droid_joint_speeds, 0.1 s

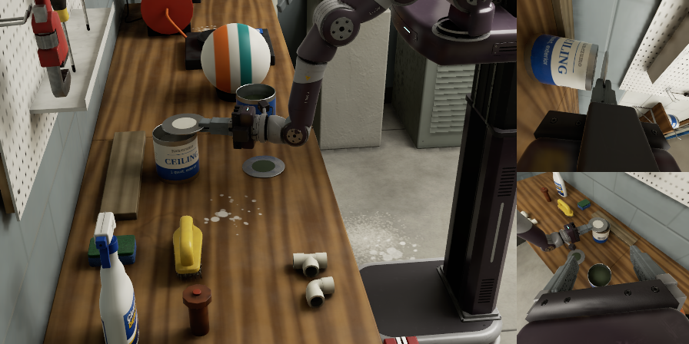R joints 1 0 41 110 116 37 16, 490 -72 1231, 62 54 -57, 75 -62 23, 94. L joints 6 82 26 60 -20 -79 94, 661 171 1002, 97 -25 -1, 1 0 100, 3. Torso joints 901. Camera 643 1696 1795, -6 -85 -52, -100 8 -2

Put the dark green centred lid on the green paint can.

[0.00, 0.00, 0.00, 0.00, 0.00, 0.00, 0.00, 0.00, -0.02, 0.01, -0.01, -0.01, 0.02, 0.01, 0.00, 1.00, 0.000]
